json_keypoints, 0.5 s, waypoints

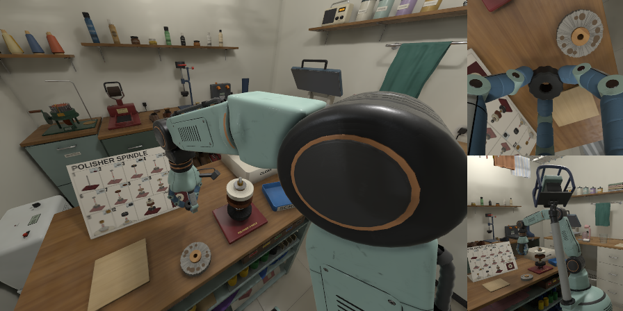R 422 105 208, 0 1 -100, -54 84 1, 30, tips 0 -22 146, 20 12 146, -20 11 146. Base. Camera 57 163 613, 72 -44 -54, -52 -85 0
{"arm": {"points": [423.1, 104.3, 327.8, 435.9, 84.2, 207.6, 409.1, 126.2, 208.0], "thumb": [0.0, -22.3, 146.0], "index": [20.5, 11.7, 146.1], "middle": [-19.8, 11.3, 146.1]}, "base": [0.0, 0.0, 0.000]}

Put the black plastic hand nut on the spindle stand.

{"arm": {"points": [419.9, 6.3, 394.2, 431.8, -5.1, 274.1, 405.8, 18.6, 274.4], "thumb": [0.0, -7.2, 139.6], "index": [0.8, 1.0, 135.4], "middle": [-1.4, 0.5, 136.4]}, "base": [-0.1, 0.1, 0.000]}
